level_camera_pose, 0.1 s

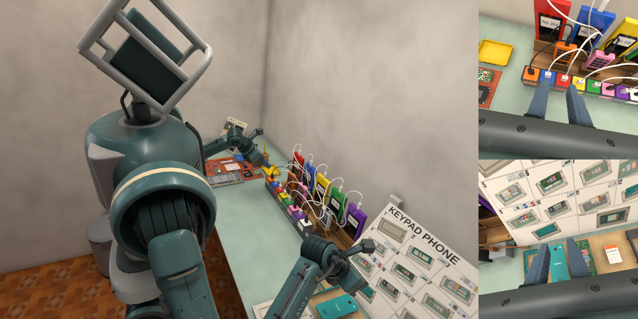R 320 592 417, 67 71 22, 32 -1 -95, 26. L 135 588 972, 67 71 23, 32 1 -95, 26. Base. Camera 1584, 1 51 86, 100 -3 0
R580648354567571522532499405026 L534647493567571523532501405026 B500500500

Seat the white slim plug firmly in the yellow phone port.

L535647492567571523532501405022
